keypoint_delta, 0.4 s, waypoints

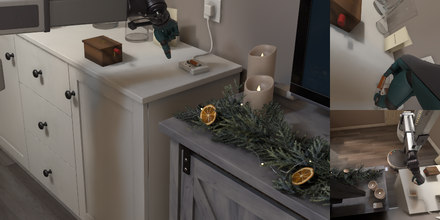R 14 623 1737, 30 95 3, 0 -3 100, 24, tips 15 15 122, 15 75 123, 7 32 70, -8 29 64, -17 31 57. Camera 698, 0 44 90, 100 -1 0

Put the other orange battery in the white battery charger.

R555514486528488568505487533t501512498i501487499m500500500r500500499l500500501
